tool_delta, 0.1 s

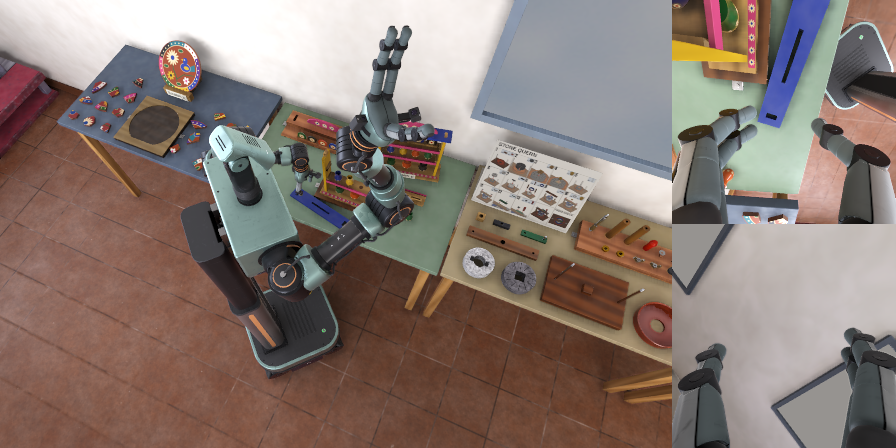R 93 466 447, 32 -93 -19, -23 -28 93, 126, tips 0 -75 146, 12 74 147, -12 74 147. L -180 1640 991, -1 100 0, -35 0 -94, 60, tips 0 40 146, 12 -38 147, -12 -38 146. Base. Camera 2553, -2 90 44, 100 3 0

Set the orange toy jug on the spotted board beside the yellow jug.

R500500500500500500500i500500500m500500500 L454472515499497496501t500500500i500499500m500500500 B500500500
